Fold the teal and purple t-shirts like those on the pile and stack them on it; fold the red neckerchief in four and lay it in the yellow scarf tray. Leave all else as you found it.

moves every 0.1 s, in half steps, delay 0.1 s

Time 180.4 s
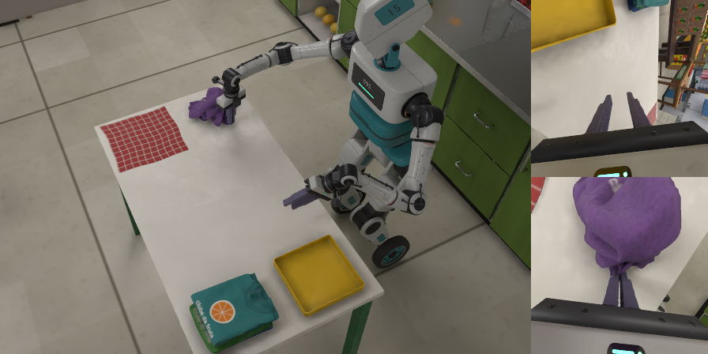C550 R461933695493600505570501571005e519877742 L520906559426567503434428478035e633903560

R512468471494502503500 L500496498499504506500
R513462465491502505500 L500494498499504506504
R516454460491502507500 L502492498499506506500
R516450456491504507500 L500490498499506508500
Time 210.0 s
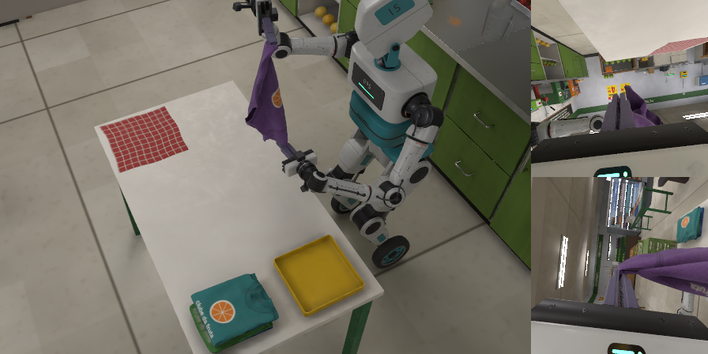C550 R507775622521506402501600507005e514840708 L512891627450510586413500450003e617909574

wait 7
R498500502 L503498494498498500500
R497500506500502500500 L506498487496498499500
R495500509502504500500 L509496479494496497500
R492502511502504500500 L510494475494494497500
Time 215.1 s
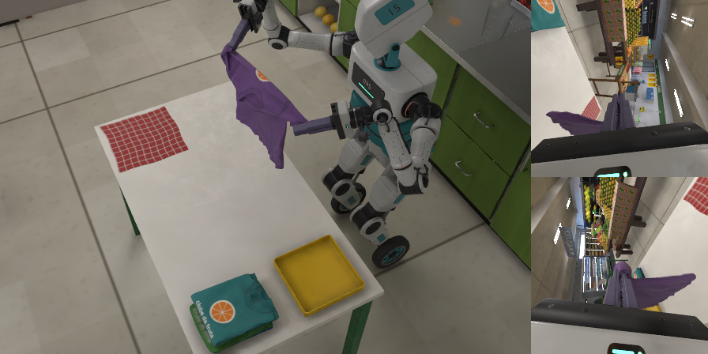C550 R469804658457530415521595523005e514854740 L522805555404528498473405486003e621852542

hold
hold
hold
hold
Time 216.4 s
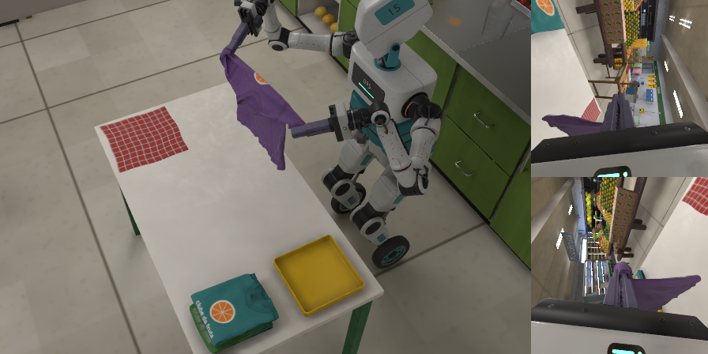C550 R468807656453528416522596519005e514856740 L520807553404527496474404486003e621853542

R480526485494514499500 L480526485498496502500
R483522490496512499500 L484520488500496502500
R491512495498508500500 L493512493500498502500
R496504499
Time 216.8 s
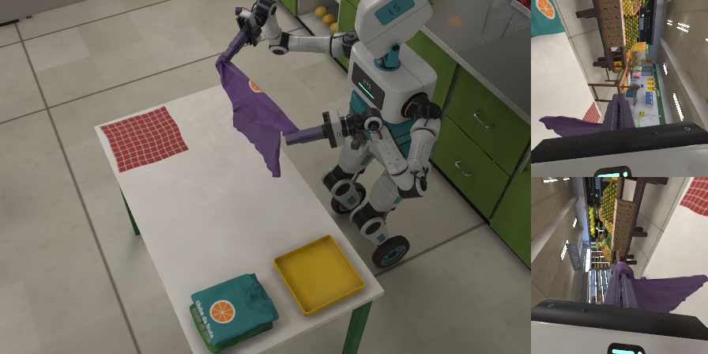C550 R464812653445525420524596513005e515861740 L515812551404526494475404487003e621856543

hold
hold
hold
hold
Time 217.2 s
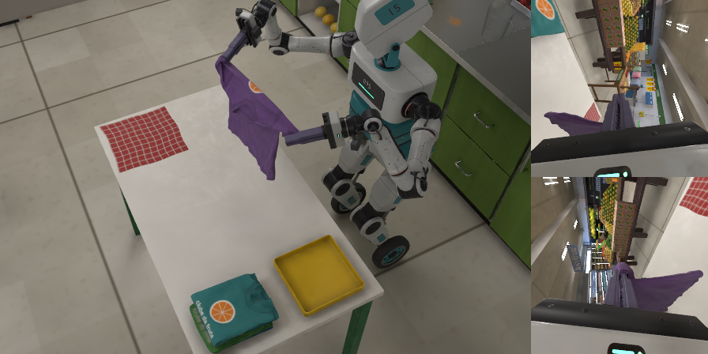C550 R464812653445525420524596513005e515861740 L515812551404526493475404487003e621857543

hold
B504500500
B514500500
B528500499
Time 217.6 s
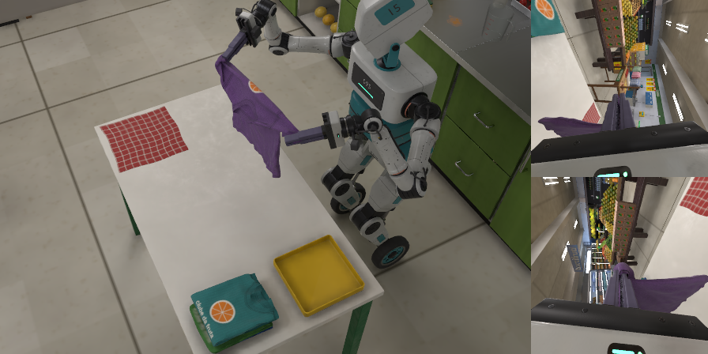C550 R463812652445524420524596513005e514861740 L515812550404525493476404487003e620857542

B541500499
R494504499500500498500 B551500499
B557500499
B560500498
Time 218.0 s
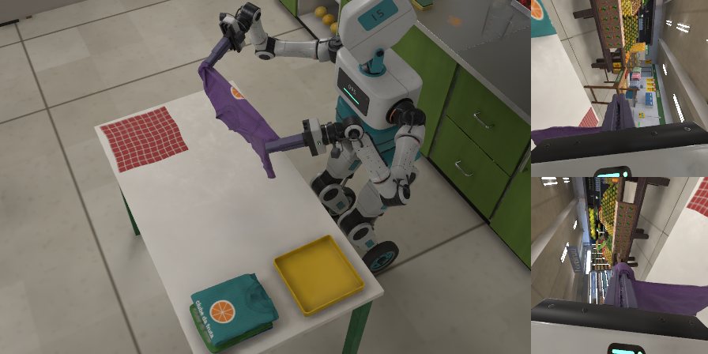C550 R446812644445525420525596513005e500861733 L497812542404526494475404487003e605857535

B560500498
B556500498
B549500499
B539500499
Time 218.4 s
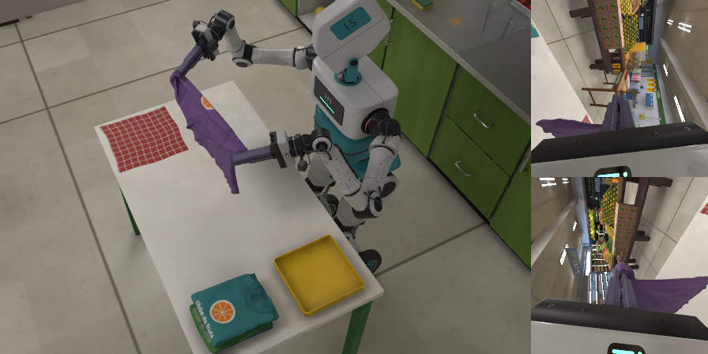C550 R423813632445525421525596513005e477861721 L473812530404526494475404487003e581857523

L504498501 B527500499
B513500500
hold
hold
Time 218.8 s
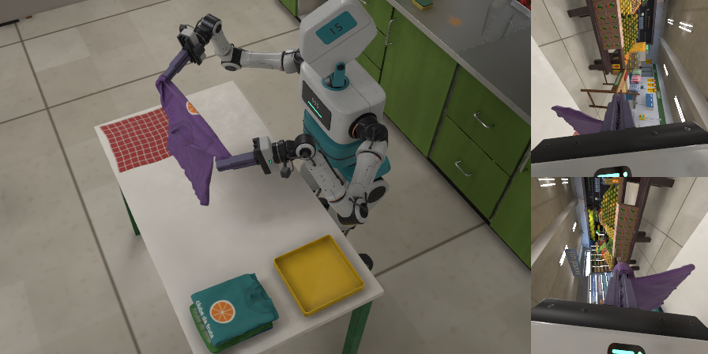C550 R414813628445525421525596513005e466861715 L464812526404526494475404487003e570857517

hold
hold
hold
hold
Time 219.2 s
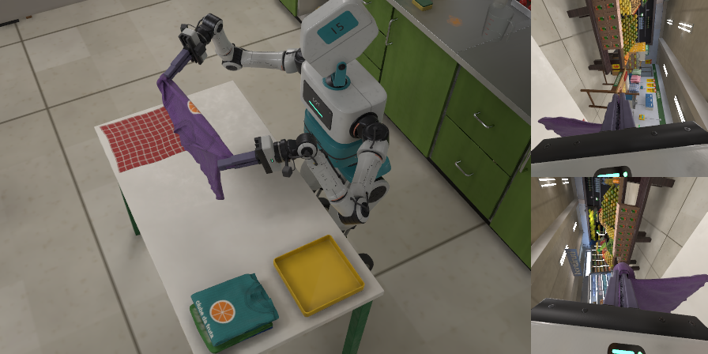C550 R414812628444525421525596512005e466861715 L465812526404526494475404487003e570857517

R500500500 L500500500
R500500500
hold
hold
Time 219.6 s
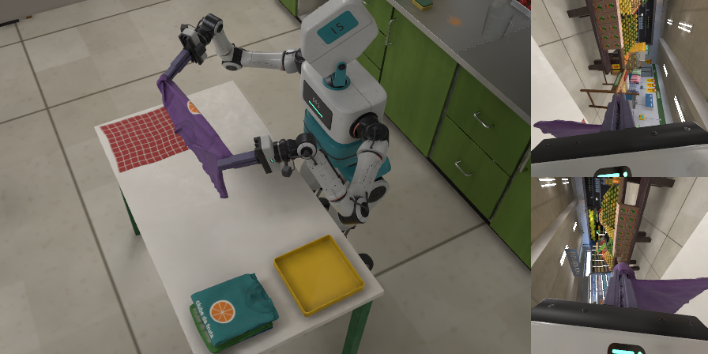C550 R414812628444525421525596512005e466861715 L465812526404526494475404487003e570857517

hold
hold
hold
R492500497 L495502495
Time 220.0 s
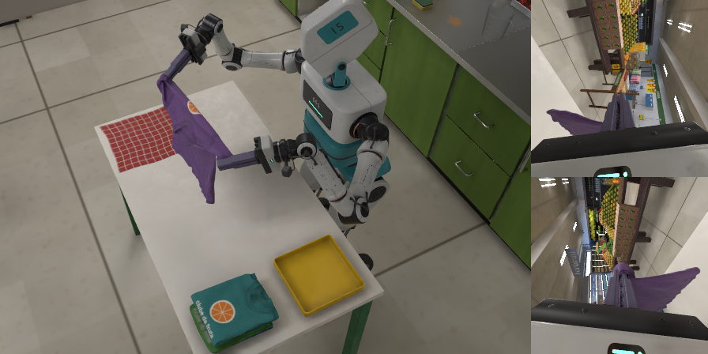C550 R415812628444525421525596512005e466861715 L465812526404526494475404487003e570857517

R483500492 L487502490
R474502484500500502500 L478504483500500502500
R469504479 L469506477
R459506476 L461510474500498502500
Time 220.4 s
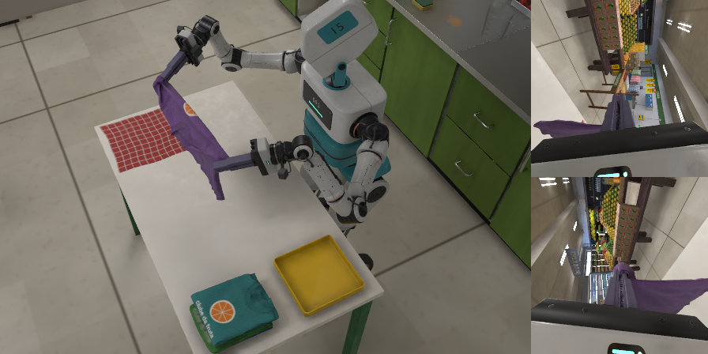C550 R411813625445524420524596512005e465861713 L461812524403525494476404488003e569857517

R453508473500500500500 L458510472
R452512471 L456512470
R454514471500500502500 L456516470
R453514473 L456518472498498502500
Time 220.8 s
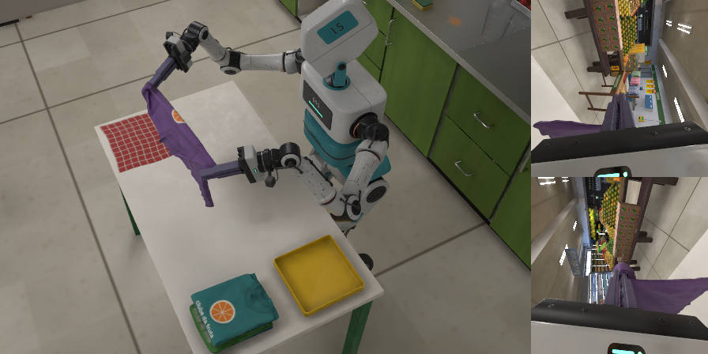C550 R401815619445524420524596512005e464860708 L451815518403525494476404488003e564857519

R453514475500500502500 L456518472
R453516477 L457518474
R455520477498500502500 L457520476
R457522478 L459524478500500502500
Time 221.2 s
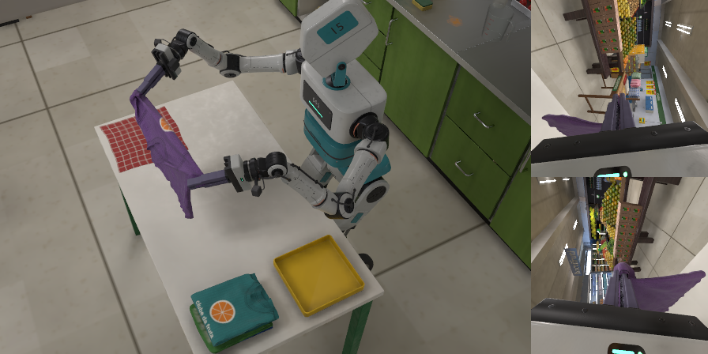C550 R391818613446523419523596512005e464860702 L442819512403525493476404489003e559857522

R456526480500502502500 L459526478
R456528480 L459530476
R456530480 L461532476499500504500
R458534480 L463534479
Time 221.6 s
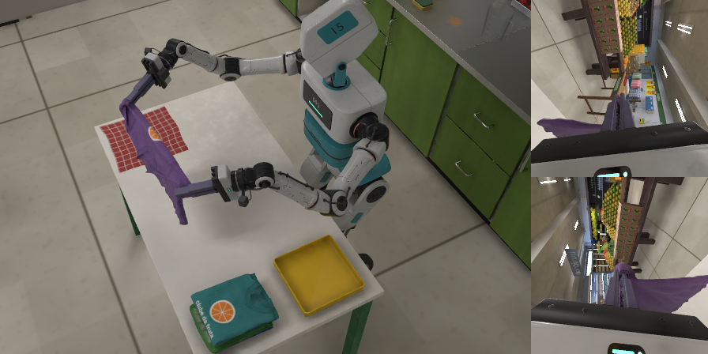C550 R381824609445523419522597512005e463860697 L432824508403524493477403489003e554857525

R460534482500502502500 L465536479
R466532485 L468534481
R471530488 L474532484
R479522489500500502500 L482524487
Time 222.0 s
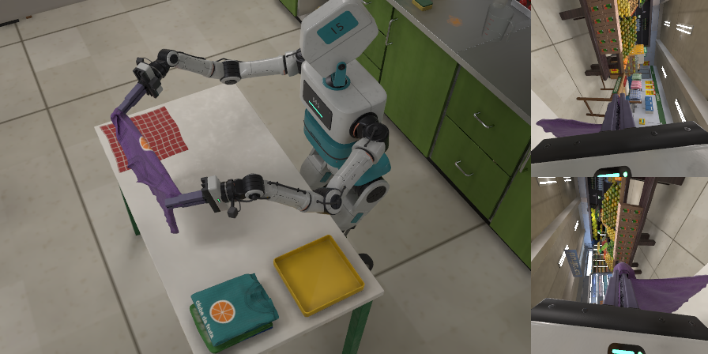C550 R374832605445522419522597511005e464860692 L425832504403523493478403489003e550858528

R485514494 L487518492
R492508499 L495510495
hold
hold
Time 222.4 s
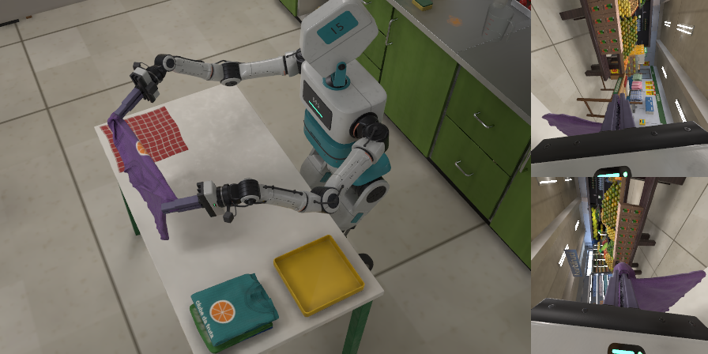C550 R371835603445521419521597511005e464860689 L422834502403523493478403489003e548859529

hold
L500502498
hold
hold
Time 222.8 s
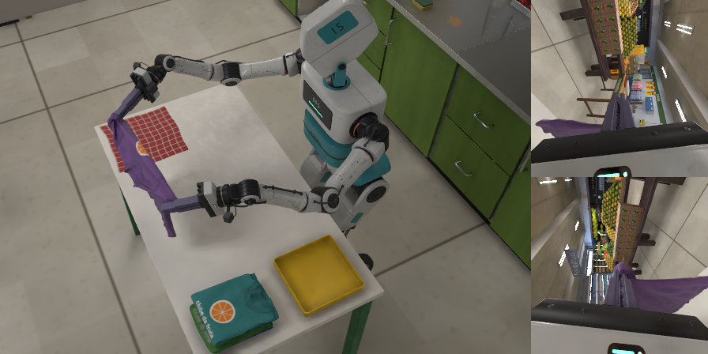C550 R371835603445521419521597511005e464860689 L422835502403523493478403489003e548859529

hold
hold
hold
hold
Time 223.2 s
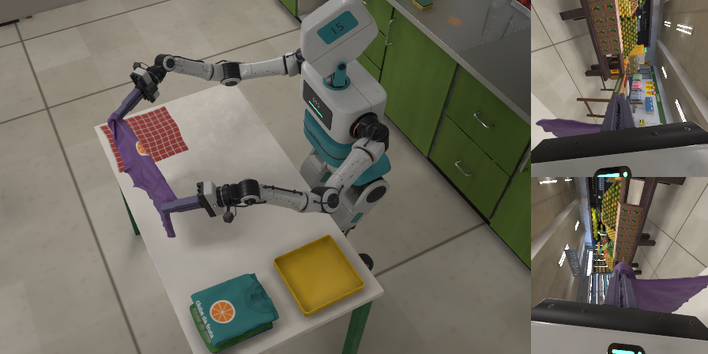C550 R371835603445521419521597511005e464860689 L422835502403523493478403489003e548859529

hold
hold
hold
hold
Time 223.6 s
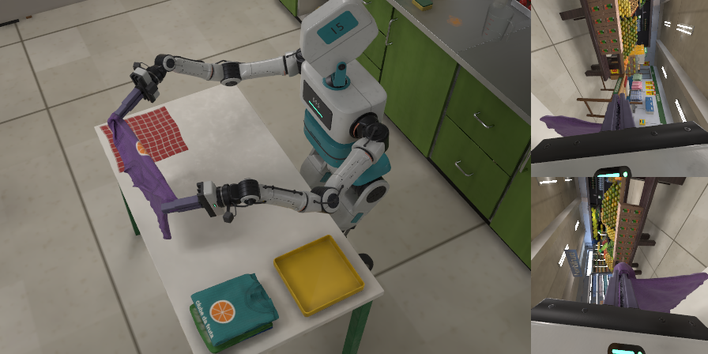C550 R371835603445521419521597511005e464860689 L422835502403523493478403489003e548859529

hold
hold
hold
hold
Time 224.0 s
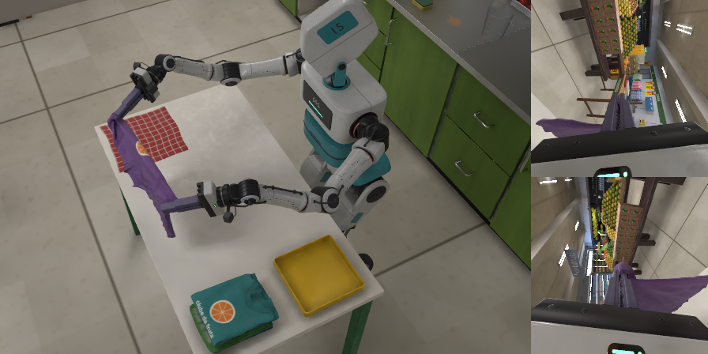C550 R371835603445521419521597511005e464860689 L422835502403523493478403489003e548859529

hold
R500506502 L504508499
R503516505500502498500 L506518501
R505524505 L508528501502500500500
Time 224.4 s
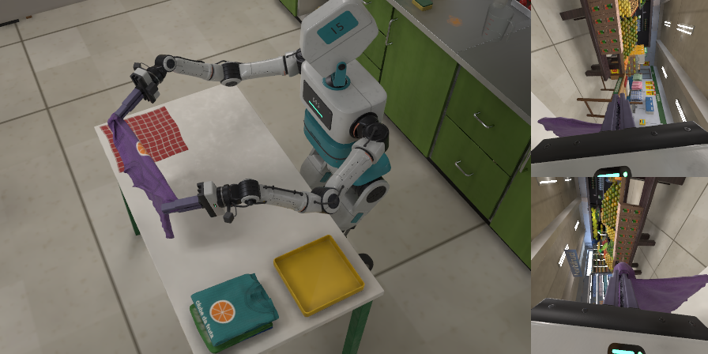C550 R371836604445521419521597511005e464861690 L423836503403523493478403489003e548859529

R509532505502500498500 L512532502502500498500
R513538510503500496500 L516540504502500498500
R516544512 L519546509503500496500
R520550513503500494500 L523552509505500495500
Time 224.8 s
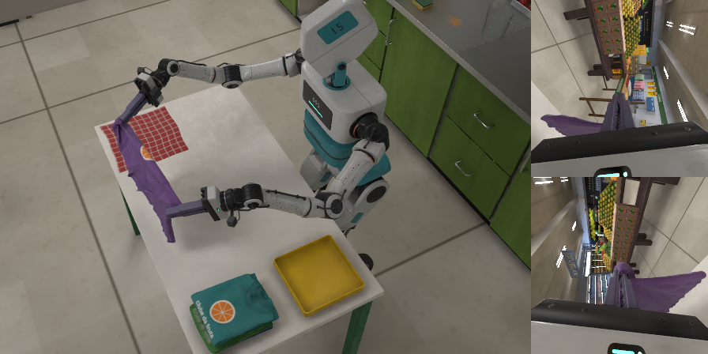C550 R374843605445523420524596512005e465866693 L425843504403524492477403488003e551864528

R526554516503500492500 L529556512505500495500
R534558519505500493500 L536560515505500493500
R539560524505500491500 L542560520505500491500
R545560525505500491500 L547560523505502491500
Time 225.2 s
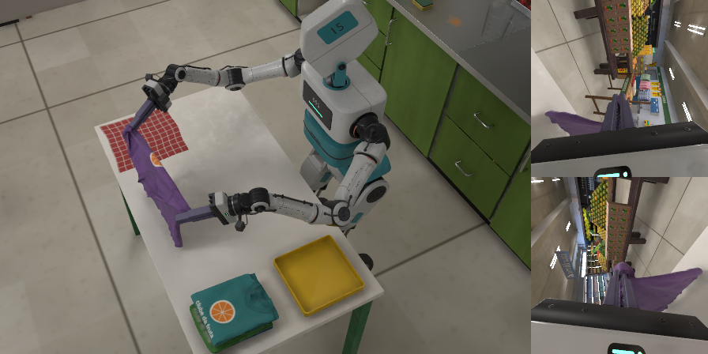C550 R380855608446528421528595514005e467875699 L431855507405529493472405486003e558872525

R547560525505500491500 L549562523507502491500
R545558525506500489500 L549560523507500491500
R545556526506500489500 L547560525506500489500
R549556527506500489500 L549558525506502489500
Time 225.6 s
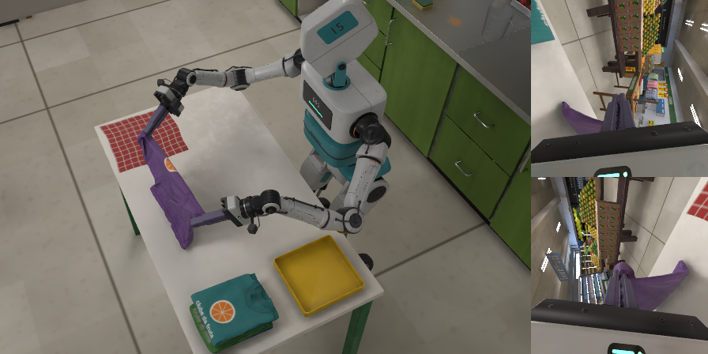C550 R390868613448535422535592517005e471884709 L442868512407536494466408482003e569880523

R549556527506498489500 L551558525508502489500
R549556527508498489500 L551558525508500487500
R551556527508500487500 L551556525506500487500
R551554527506500487500 L553554526506500489500
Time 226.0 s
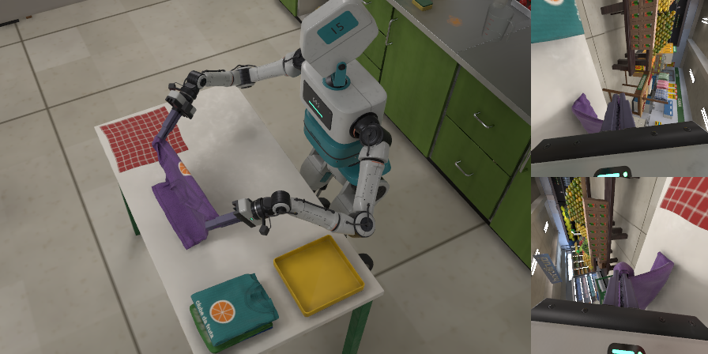C550 R401880619451542423542588521005e477889718 L452880518410544496458412478003e579884522

R551552527506500489500 L555554526508502489500
R553552528508500489500 L555554528508502489500
R553552528508500487500 L555554528508500487500
R552552530506500487500 L555554528508500485500
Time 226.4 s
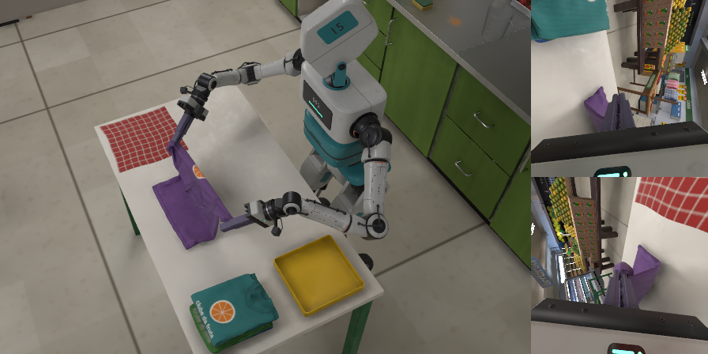C550 R413891624455549425549583525005e483892727 L464891523414550498452416475003e590886521

R554552530508500487500 L557552528508500485500
R555550528508498485500e528506534 L559552528508500485500
R555548528508498485500 L559552528508500485500
R556548530508500485500 L556550530508502485500
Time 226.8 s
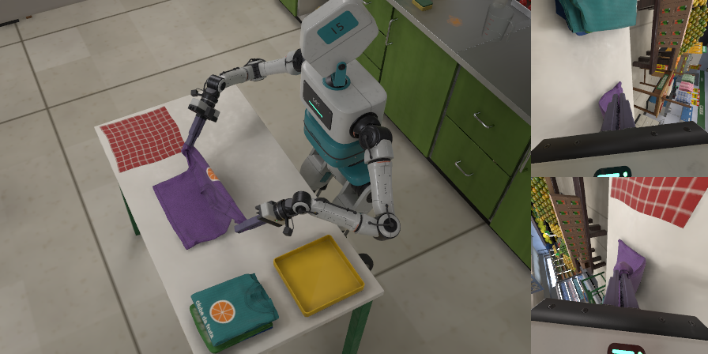C550 R425902630461556427557577528005e489894735 L476902529419559500444423471003e600885521

R556546532508500485500 L558548532508502485500
R558546530508500485500 L560546531510500485500
R558546530508500487500 L560546531510500485500
R558544530508500485500 L560546531508500485500
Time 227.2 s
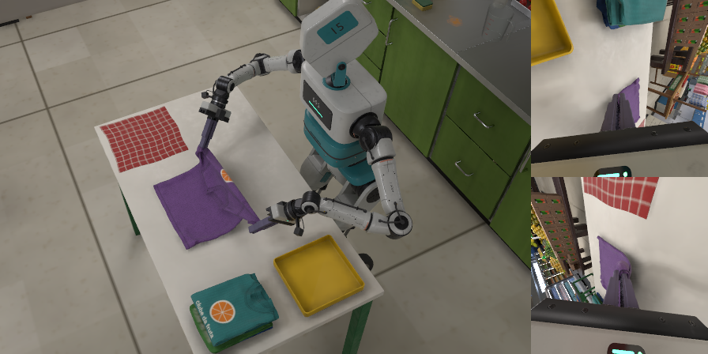C550 R437912636466563430565569532005e496893744 L488912536425566504436430467003e610882520

R558542532508500483500e526488530 L562544531508500483500
R556538532510500483500 L560540531508500483500
R555534528508500485500 L556536530508500485500
R549530525508500487500 L551532525508500487500
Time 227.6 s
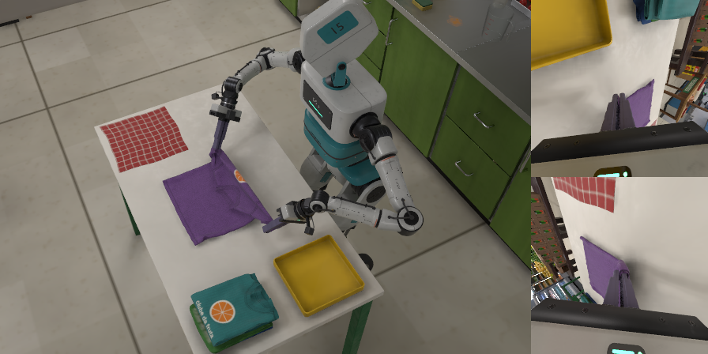C550 R450920643474571434572560536005e502890751 L500921542433574507429439464003e618876520

R541526524508500489500 L545526523508502487500
R535522521505500491500 L538522519508502489500
R530518516505498491500 L532518517505500491500
R522512513 L526514514505500493500
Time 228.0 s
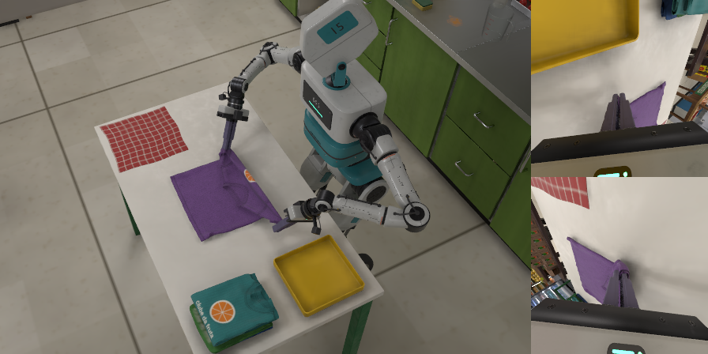C550 R459926647479575437576553538005e506887756 L509926546439578511425446462003e623870520

R517510510503500494500 L519510511503500494500
R509506505 L511506506503500496500
hold
hold
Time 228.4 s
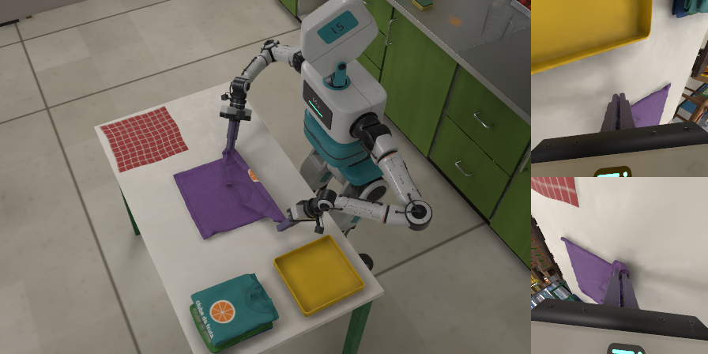C550 R462927649482576438577550538005e507885758 L512928548441580512423449461003e624868520

L502500500
R500502502 L502502500
R502508502 L502508500
R504514503500500500515 L504514501500500498516
hold
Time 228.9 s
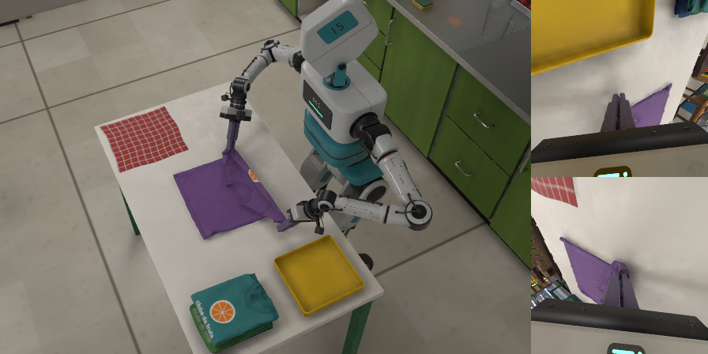C550 R462929649482576438577550539005e507885758 L513929548441580512423450461003e624868520

R500500502502500500527 L502500502500500500528
R500494502 L502494502
R502492502 L502492500
R501486510e503490508 L509486495
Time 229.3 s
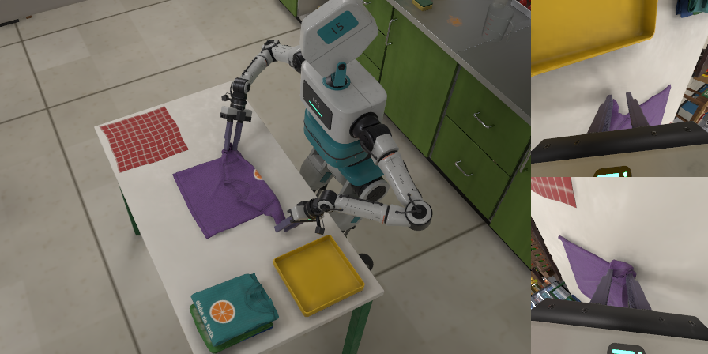C550 R462929649481576438577550539032e507885758 L513929548441580512423450461031e625868520

R501480522e510478518 L518478490
R501472535 L527470484
R500464540 L533462480
R499452538 L529448480
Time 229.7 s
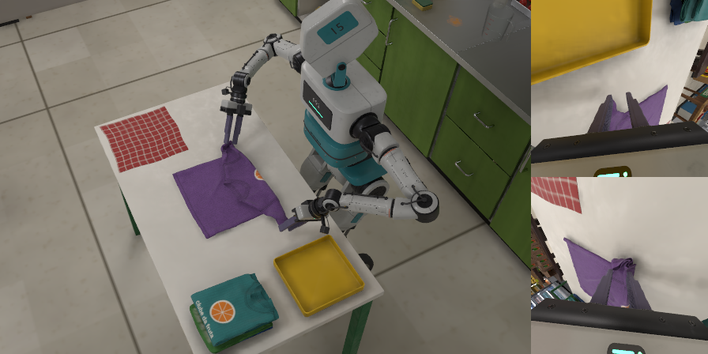C550 R462923655481576438577550539032e509880762 L518924546441580512423450461031e627854519

R494440531 L519438480
R483432518 L504432482
R479436505 L492434485
R486460500 L491460491
